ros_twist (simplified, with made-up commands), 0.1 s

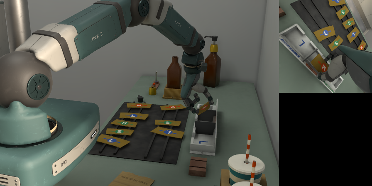R 342 627 82, 63 21 -75, -75 -8 -65, 28, tips 15 17 124, 15 76 125, 6 43 69. Base. Camera 457 -524 526, -28 90 -33, 96 29 0

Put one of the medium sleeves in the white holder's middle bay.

twist: {linear: {x: 0.006, y: -0.001, z: -0.002}, angular: {x: -0.03, y: -0.02, z: 0.02}}
gripper: {position: 0.013}
thumb: {thumb_x: 0.000, thumb_y: 0.000, thumb_z: 0.000}
index: {index_x: 0.000, index_y: 0.000, index_z: 0.000}
middle: {middle_x: 0.000, middle_y: 0.000, middle_z: 0.000}
cmd_vel: {linear: {x: 0.000, y: 0.000}, angular: {z: 0.00}}
